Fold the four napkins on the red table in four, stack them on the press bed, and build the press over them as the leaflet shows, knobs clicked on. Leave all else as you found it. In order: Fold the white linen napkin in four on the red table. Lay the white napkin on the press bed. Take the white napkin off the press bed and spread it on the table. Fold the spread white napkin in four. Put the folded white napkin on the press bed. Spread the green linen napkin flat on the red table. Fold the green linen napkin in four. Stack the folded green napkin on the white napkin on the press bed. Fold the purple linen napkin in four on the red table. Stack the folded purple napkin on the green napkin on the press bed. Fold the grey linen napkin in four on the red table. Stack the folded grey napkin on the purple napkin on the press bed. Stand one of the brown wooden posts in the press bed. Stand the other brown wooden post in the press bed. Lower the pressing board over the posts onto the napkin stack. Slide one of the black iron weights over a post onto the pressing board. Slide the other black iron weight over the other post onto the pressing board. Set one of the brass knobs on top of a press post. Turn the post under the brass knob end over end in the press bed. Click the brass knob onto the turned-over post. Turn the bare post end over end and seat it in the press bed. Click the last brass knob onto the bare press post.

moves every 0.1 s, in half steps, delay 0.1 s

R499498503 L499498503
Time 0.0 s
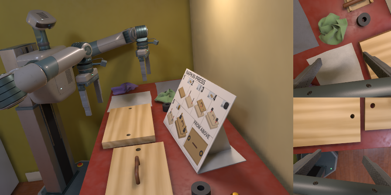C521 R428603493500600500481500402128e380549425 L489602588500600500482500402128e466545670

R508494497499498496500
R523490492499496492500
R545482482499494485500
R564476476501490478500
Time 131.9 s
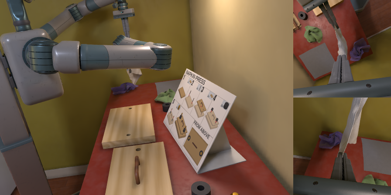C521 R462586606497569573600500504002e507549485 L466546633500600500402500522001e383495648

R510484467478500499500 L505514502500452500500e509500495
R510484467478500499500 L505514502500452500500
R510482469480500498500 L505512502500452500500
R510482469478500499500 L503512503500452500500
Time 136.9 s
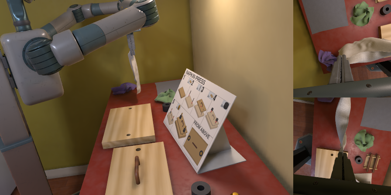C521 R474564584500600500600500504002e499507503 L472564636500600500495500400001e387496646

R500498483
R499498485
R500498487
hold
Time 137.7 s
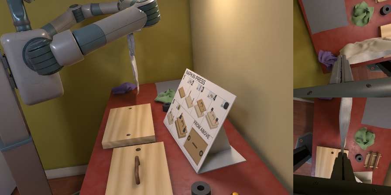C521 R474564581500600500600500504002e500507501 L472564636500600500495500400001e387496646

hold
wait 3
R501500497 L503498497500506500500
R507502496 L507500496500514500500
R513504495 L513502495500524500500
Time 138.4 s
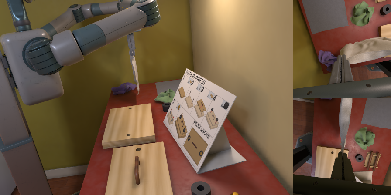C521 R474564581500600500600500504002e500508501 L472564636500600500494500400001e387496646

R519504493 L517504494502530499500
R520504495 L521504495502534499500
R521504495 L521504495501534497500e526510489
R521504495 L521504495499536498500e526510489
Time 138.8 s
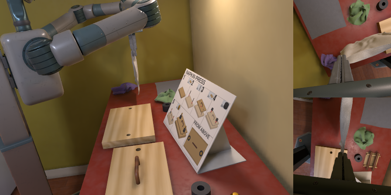C521 R477565580500600499600500504002e501509500 L475565636500600500477500403001e391498645

R521504495 L520504495500536500500
R521504495 L521504493500536500500
R521504495 L521504495500536500500
R521504495502500499500 L521504495500536500500
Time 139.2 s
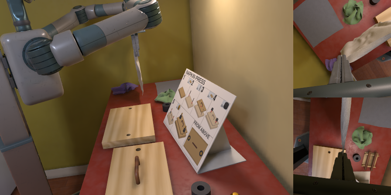C521 R481566580500600499600500504002e502510498 L479566635500600500458500409001e394499643

R521504495 L520504495502536499500
R519504493 L519504493502534499500
R517504494 L517504494501530497500
R513504495 L514502497499524498500
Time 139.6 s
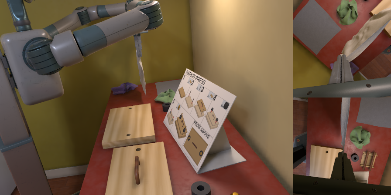C521 R485567580500600500600500504002e502511497 L482567635500600500440500420001e397501642

R509502497 L510502499500520500500
R505500496
hold
hold
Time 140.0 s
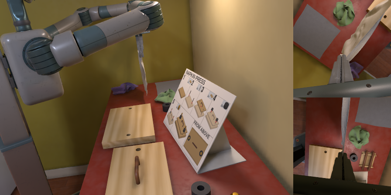C521 R486568580500600500600500504002e503511497 L484568635500600500432500426001e399502641

hold
hold
hold
hold
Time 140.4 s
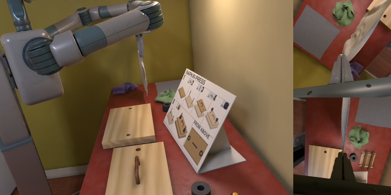C521 R486568580500600500600500504002e503511497 L484568634500600500432500427001e399502641

hold
hold
hold
hold
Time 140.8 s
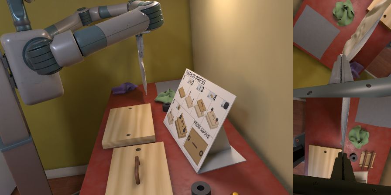C521 R486568580500600500600500504002e503511497 L484568635500600500432500427001e399502641

hold
R494506496 L493506498
R488516496 L487514498e495504504
R479526495 L478526499
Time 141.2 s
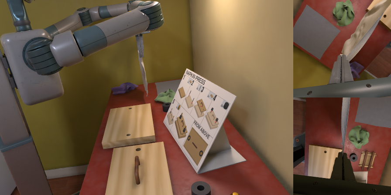C521 R486568580500600500600500504002e503512497 L484568634500600500432500427001e398503642

R471532495 L470532500
R466532495 L464534500
R462532494 L460532499
R458528493e498510511 L455528499
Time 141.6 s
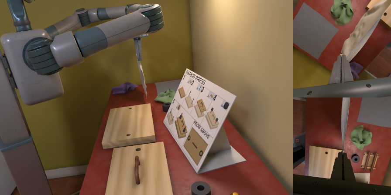C521 R482574579500600500600500504002e503514497 L480574634500600500432500427001e394504645

R454526495 L453524497
R451522494 L451522498
R451522494 L451522498
R451524494 L451522498
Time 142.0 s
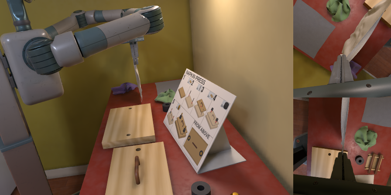C521 R475578579500600500600500504002e502515499 L473578634500600500432500427001e387506649

R451524494 L451524498
R451524494 L451524498e466510518
R453522493 L453524497e467506516
R453524493 L453522497
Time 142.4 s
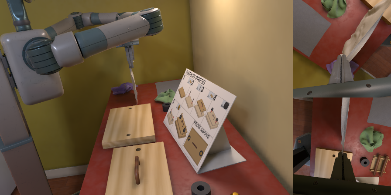C521 R467582579500600500600500504002e502517501 L465582634500600500432500427001e381507653

R453524493 L453522497
R453526493 L453524497
R454526495 L453526497
R456526494 L454528497
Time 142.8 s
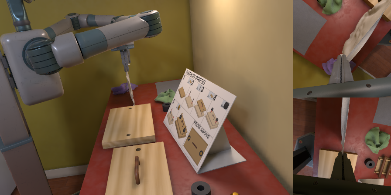C521 R460587578500600500600500504002e501520504 L458586633500600500432500427001e374509655

R456528494 L455528499
R458528493 L457530498
R457530492 L457530498
R458532493 L457532498
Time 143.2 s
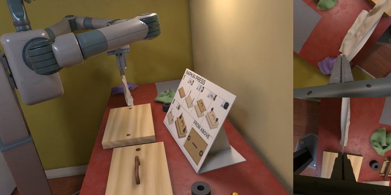C521 R453591578500600500600500504002e499522508 L451591633500600500432500427001e369511658

R458532493 L457532498
R458532493 L457532498
R459532493 L459532497502500499500e474514509
R459534493 L459532497e474514509
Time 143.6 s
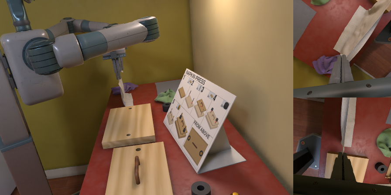C521 R446597578500600500600500504002e497526511 L444597633500600500432500427001e364514660

R459534493 L459532497e475510507
R459534493500502500500 L459534497e475514507
R462534494 L461534497e475518507
R464532493e486518522 L463532498
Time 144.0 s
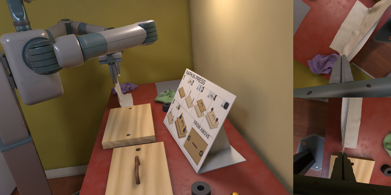C521 R440603578500600500600500504002e495530515 L438603633501600500432501427001e359516661

R468530492 L467530497
R472524493 L473524496
R479518495 L478520497
R485510494
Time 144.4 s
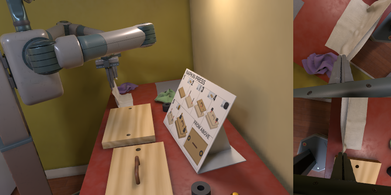C521 R435608577500600500600500503002e494532517 L433608632501600500432501427001e355518662

hold
L496500499
hold
hold
hold
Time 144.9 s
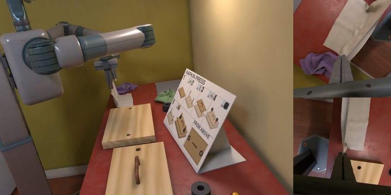C521 R434609577500600500600500504002e493532518 L432609632501600500432500427001e355519662

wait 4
R496488495 L495486498
R492474494 L490474497
R485458493 L484456497
R478446493498498501500 L477444495
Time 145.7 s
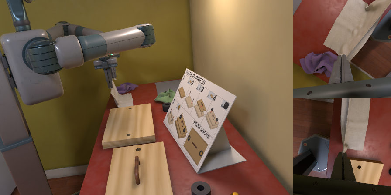C521 R433606577500600500600500503002e493530518 L431606632501600500432500427001e353517662

R475438494 L473436495501500502500
R470436493 L469434496
R468436494 L467436497
R466438493 L465438497
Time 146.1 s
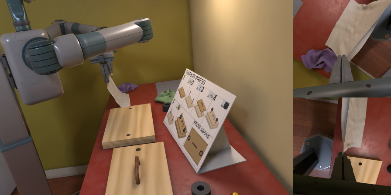C521 R429596577500600500600500504002e491524520 L426596632500600500432500427001e348514662

R464440493 L463438496
R462442494 L461440497
R462446494 L461444497e463476496
R462450494 L463450496e467482497
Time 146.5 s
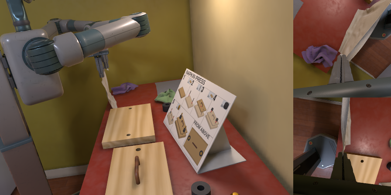C521 R423586577500600500600500504002e488518523 L420586632500600500432500427001e341511662

R468460494 L467460497e472486497
R475470494 L473470496
R485482494 L482480498
R492490496
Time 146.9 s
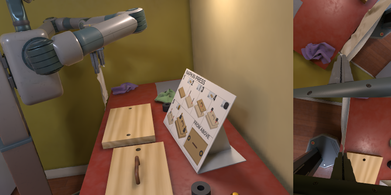C521 R418581576500600500600500504002e486514525 L416581631500600500432500427001e337509661

hold
hold
hold
hold
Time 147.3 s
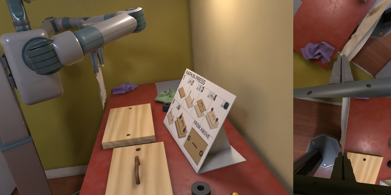C521 R418581577500600500600500504002e485514526 L415581631500600500432500427001e336508661

hold
hold
hold
hold
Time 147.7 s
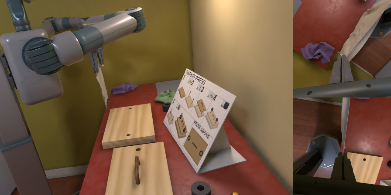C521 R418581577500600500600500504002e485514526 L415581631500600500432500427001e336508661

hold
hold
hold
R507508496 L506506498502496499500
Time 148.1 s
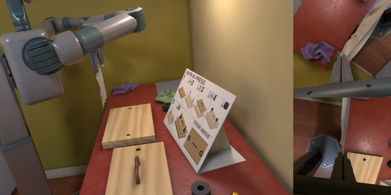C521 R418581577500600500600500504002e485514526 L415581631500600500432500427001e336508661

R514516497 L514516497502492499500
R525528498 L525528498502488499500
R534534499 L533534497501486502500
R542536498 L539534497501488502500
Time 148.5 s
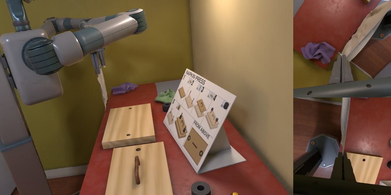C521 R421584577500600499600500504002e487517524 L419584631500600500436500423001e340509662

R544532498501502502500 L544532498500488500500
R546528499501502504500 L546526499502490499500
R548524498500500506500 L548524498502490499500
R551522499501500508500 L550520498502492499500
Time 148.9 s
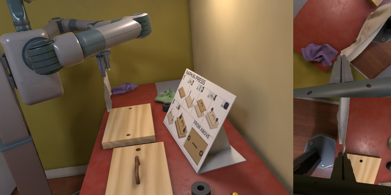C521 R428590577498600499600502504002e492522519 L426590632499600500441500419001e348511661

R552520499501500508500 L552520499500492500500e553502494
R555520500501500508500 L552520499499492498500e552502493
R552520499500500506500 L551520499499492498500
R551524499501500508500 L549522500501492497500
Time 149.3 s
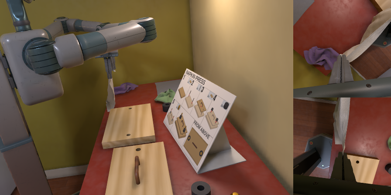C521 R437593577493600499600507504002e496526513 L435593632499600500445500416001e357511660

R546526499501500508500 L546524499502490499500
R544528500499500511500e522530465 L546528499502490499500
R544530500499500511500 L546530499500490500500
R544532500499500511500 L544532500500490500500
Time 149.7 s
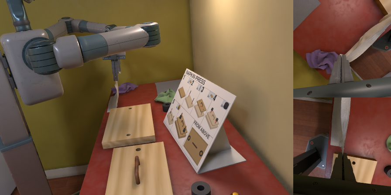C521 R445598578487599499599513504002e500531507 L443598632499600500450500413001e365512659

R542534498499500511500 L542534498500488500500
R542534498499500511500 L542534498501488497500
R540534499500500513500 L540534499501488497500
R540536499502500512500 L540534499501488497500
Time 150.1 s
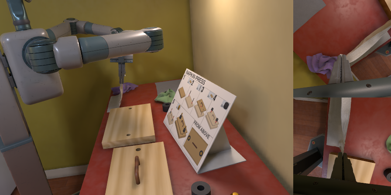C521 R452604578481598498598519504002e502537503 L450604633499600500456500410001e372516658

R540536499502502512500 L540536499500488500500
R539538497499502511500 L540536499500488500500
R539536497499500511500 L537536498500488500500
R537538498500500513500 L537536498502488499500
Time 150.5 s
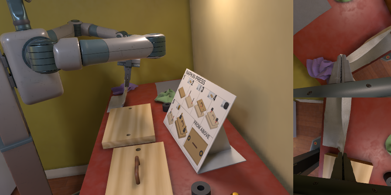C521 R459611578474597498596526503002e503543499 L457611633499600500462500407001e378520656

R536538500500500513500 L535538498502486499500
R535540498500500513500 L535538498502486499500
R534540499500500513500 L535538498499486498500e541526484
R532536500499500511500 L532536500499488498500e537520483
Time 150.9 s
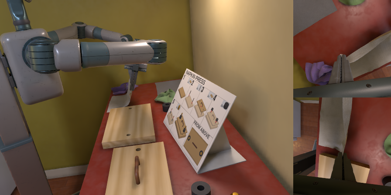C521 R465617578467594498594533504002e503549496 L463617633499600500470500405001e385524654

R526532502501500510500e488570496 L529532498500488500500e537520483
R522526501501500508500e471618495 L527532499502488499500
R514518497e461630498 L528532497502488499500
R509512495e467594503 L527532497502488499500
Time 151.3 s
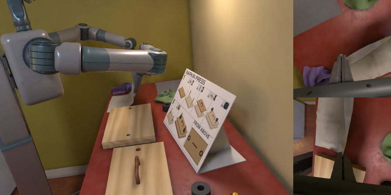C521 R469622579462592498592538504002e500564495 L468623633499600500476500403001e390527651

L516522499
hold
L500502500499498498500
hold
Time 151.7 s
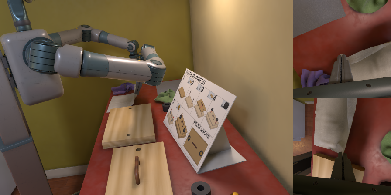C521 R470623579462592498592538504002e498569495 L470626633499600500479500402001e392529650

hold
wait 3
L501496497
hold
hold
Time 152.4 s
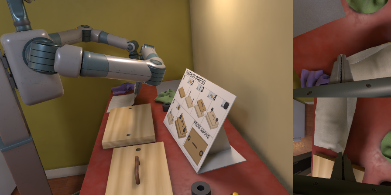C521 R470623579462592498592538504002e498569495 L470626633500600500480500402001e392529650

hold
R503504497498504501500 L501502497500498500500
R508510497497508499500 L504508499500496500500
R516520499495514498500 L508514497500494500500
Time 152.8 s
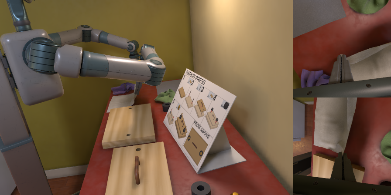C521 R470624579462592498592538502002e498570495 L471627633500600500480500402001e392529650

R521526499495516498500 L514520497500492500500
R525530500494520496500 L516522499500490500500
R525530500494520496500 L518524498500490500500
R525530498494520496500 L518526498500490500500
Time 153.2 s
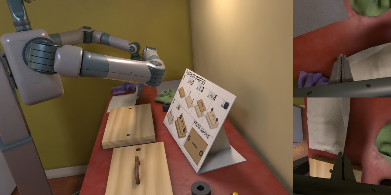C521 R474628579464593499593536491002e498571495 L473630633499600500485500401001e395532648

R523530499492520496500 L518526498502490499500
R523532499494518496500 L521526499502490499500
R523532500495516498500 L521526499502490499500
R525532500496514499500 L521528499500490500500
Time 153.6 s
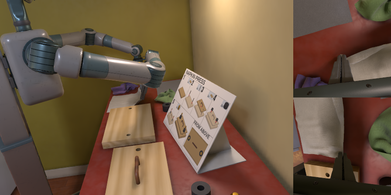C521 R478634579465594499592534480002e497572495 L477635634499600500491500400001e399536646

R525532498496514499500 L523528499500490500500
R523530499496514499500 L523526499499490498500
R518526498496512499500 L521524499501492497500
R515520499497510499500 L516520499502492499500
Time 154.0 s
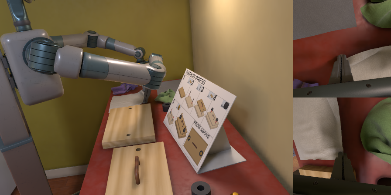C521 R482639579465594499590533472002e496574495 L481640634500600500496500400001e402540643

R510514499 L514514497
R508508497499504498500
hold
L499500498
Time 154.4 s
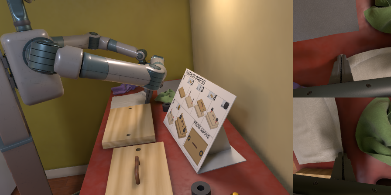C521 R484641579466594499590533470002e496574495 L483642634499600500499500400001e404541642

hold
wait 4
R497498499 L499500498
hold
L498502501500500500512
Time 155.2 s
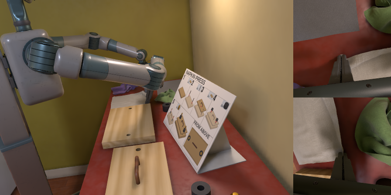C521 R484641579466594499590532469002e496574495 L483643634499600500499500400001e404542642

L498500505
L497498510500500500505
L497498510
L499496509500500500505
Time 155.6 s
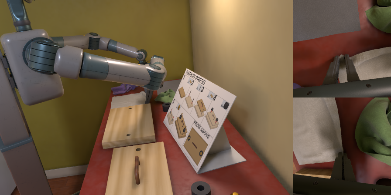C521 R484642579466594499590532469002e496574495 L482643635499600500499500400018e404542642

R499498498 L498498507
L498498505500500500505
L498500505
L498500505500500500505
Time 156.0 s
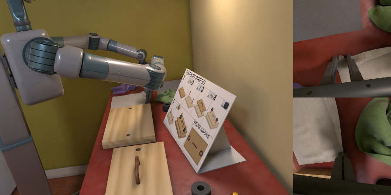C521 R484642579466594499590532469002e496574495 L482643636499600500498500400028e404542642

L498500507
L498500505500500500505
L498502505
L499502504
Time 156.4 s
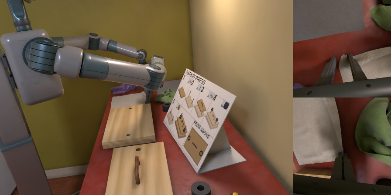C521 R484642579466594499590532469002e496574495 L482644638499600500498500400038e404543642

L499502503
hold
hold
R501498497500500500510
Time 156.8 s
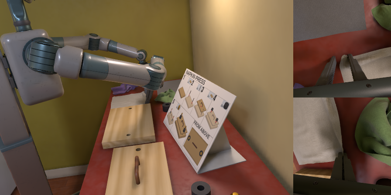C521 R484641579466594499590532469002e496574495 L482644638499600500498500400038e404543642

R505496496500500500516
R511496496
R517496494498502501500
R519498493499502498500
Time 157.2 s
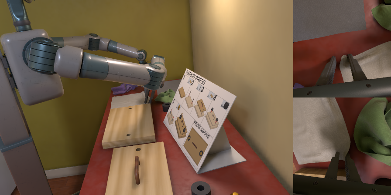C521 R486641579465594499589532469018e496574495 L482644638499600500499500400038e404543642

R520498495499502496500
R520498495500502494500
R520498495498504494500
R519500493498504494500
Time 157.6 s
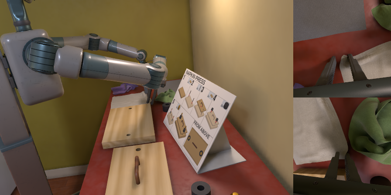C521 R489641578468595499590530468018e497573495 L482644638499600500499500400038e404543642

R517500494
R515500495501502496500
R511500496
hold
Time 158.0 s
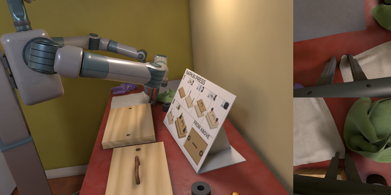C521 R492642578470595499590528466018e497572495 L482644638499600500499500400038e404543642

hold
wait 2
R499478498498502494500 L497482499502498499500
R500458500499504490500 L497464497501494497500
R500434500499506484500 L494442496501488497500
